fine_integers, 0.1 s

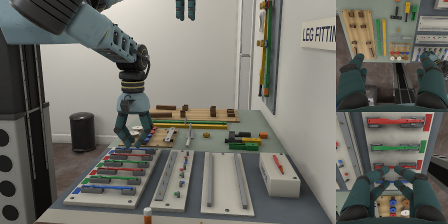R 317 -158 49, -1 0 -100, -100 1 1, 8, tips 19 -12 131, 19 12 131, -19 12 131, -19 -13 132. L 434 126 386, 0 0 -100, 0 -100 0, 112, tips 19 66 131, 19 -66 131, -19 -66 131, -19 66 131. Base. Camera 515 -957 316, -13 97 -23, 99 13 -1
31738,-15774,4856,22067,-22302,-100,792,1863,-1229,13082,1857,1183,13136,-1857,1210,13122,-1857,-1284,13157,43425,12564,38636,-31403,-3,26,11170,1857,6611,13104,1857,-6609,13104,-1857,-6610,13103,-1857,6614,13101,0,0,0

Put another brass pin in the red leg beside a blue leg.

37783,-17605,4300,22085,-22340,-38,826,1863,-1182,13087,1857,1224,13148,-1857,1200,13118,-1857,-1242,13143,43395,12573,38612,-31394,-3,15,11170,1857,6611,13104,1857,-6609,13104,-1857,-6610,13103,-1857,6614,13101,-10,-1,1
